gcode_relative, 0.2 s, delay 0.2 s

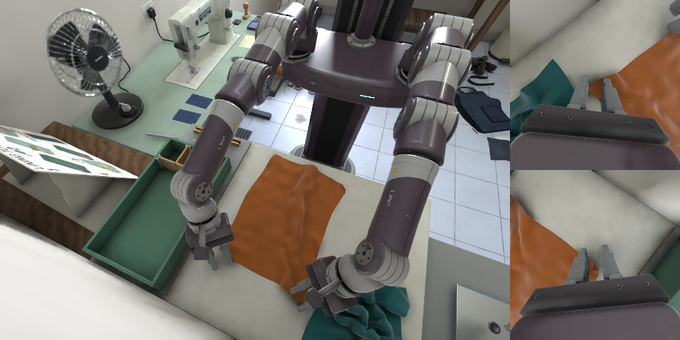R 722 -141 32, 32 30 -90, 67 -74 -1, 26. L 724 62 31, 34 -40 -85, -76 -65 0, 26. Base. Camera 814 15 657, -49 -25 -84, -39 92 -4

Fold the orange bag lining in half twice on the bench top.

T1 G91 G1 X-30.1 Y-2.3 Z19.3 A1.9 B-2.0 C4.7 S9.6
T2 G91 G1 X-29.7 Y3.1 Z19.2 A-2.1 B-1.6 C-4.1 S9.9
